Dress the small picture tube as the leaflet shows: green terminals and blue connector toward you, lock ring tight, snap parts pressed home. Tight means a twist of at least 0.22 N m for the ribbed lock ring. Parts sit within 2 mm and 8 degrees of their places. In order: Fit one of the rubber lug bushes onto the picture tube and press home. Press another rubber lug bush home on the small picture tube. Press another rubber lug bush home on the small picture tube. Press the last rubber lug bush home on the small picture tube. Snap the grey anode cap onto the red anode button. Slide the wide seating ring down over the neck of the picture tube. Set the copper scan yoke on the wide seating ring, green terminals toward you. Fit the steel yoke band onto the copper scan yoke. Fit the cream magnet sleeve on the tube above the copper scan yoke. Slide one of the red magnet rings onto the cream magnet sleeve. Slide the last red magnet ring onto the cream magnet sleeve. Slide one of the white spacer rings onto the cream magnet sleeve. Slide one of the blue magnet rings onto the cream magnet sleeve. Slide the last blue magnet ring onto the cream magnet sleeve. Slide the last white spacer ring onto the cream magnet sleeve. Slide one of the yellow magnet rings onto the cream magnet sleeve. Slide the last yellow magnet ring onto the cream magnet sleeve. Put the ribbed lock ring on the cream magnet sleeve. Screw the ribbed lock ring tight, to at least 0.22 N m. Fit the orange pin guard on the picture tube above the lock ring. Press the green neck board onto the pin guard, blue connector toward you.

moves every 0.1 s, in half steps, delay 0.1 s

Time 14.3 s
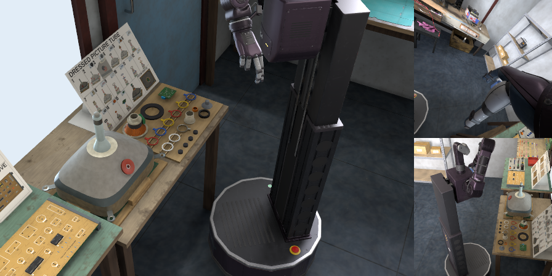C544 R538706534500600500545500411081t513489603i520589604m505590605r492534556l482533550e528616602

hold
hold
hold
hold
hold
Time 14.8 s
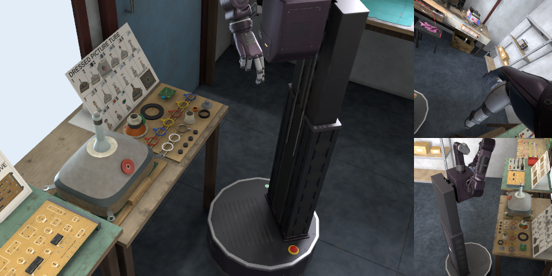C544 R538706534500600500546500411081t513489603i520589604m505590605r492534556l482533550e524616601

hold
hold
hold
R494510504t500509501i500488501m500491500
R483522508t500512501i500485501m500488500e465516504
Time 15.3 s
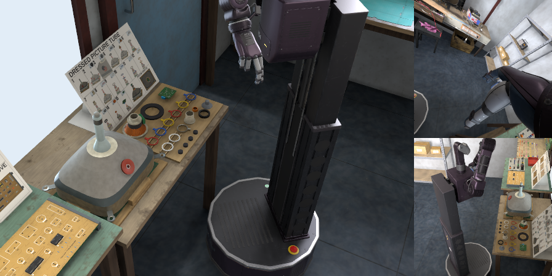C544 R538706534500600500546500411081t513491604i520587605m505588605r492534556l482533550e524616601

R470540517500502500500t500513501i500487501m500488500
R461552524500504500500t500512500i500489500m500488500
R452568534500504500500t500512500i500489500m500488500
R449580541500504500500t500513500i500490500m500488500
R446590548500506500500t500512500m500488500
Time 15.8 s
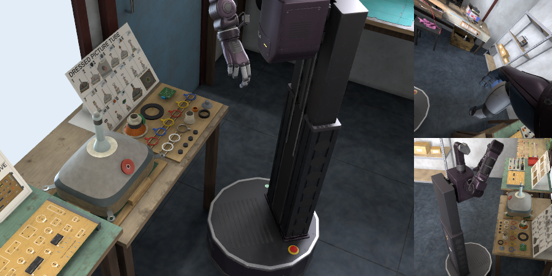C544 R528720540500600500544500410044t513511605i520566606m505568605r492534556l482533550e507626603

R446594553500506500500t500504500i500494500m500495500
R449598556502506501500t500503500m500495500e410596545
R453596556501506503500t500502499i500497499m500498499e416606557
R456600559501506503500t501515497i500493498m500492498r500500498l500500498e426616568
R458600560501506503500t500505499i500497499m500497499r500500499l500500499e439620578
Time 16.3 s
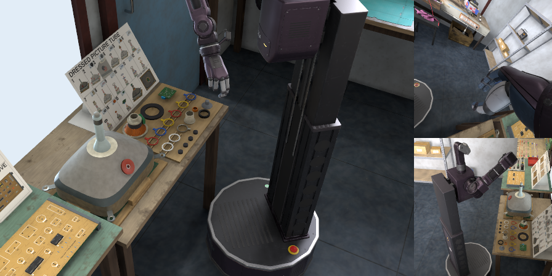C544 R517740552500600500540500408030t513518604i520560605m505561605r492534556l482533550e490644611

R460598561500506500500t501512497i500494499m500494498r500500498l500500498
R464598561502506501500t499494501i500504501m500503501r500500501l500500501
R468600562500506500500e483604573
R470600563501506503500e493598576
R473598565500506500500t500496501m500502501e502592573
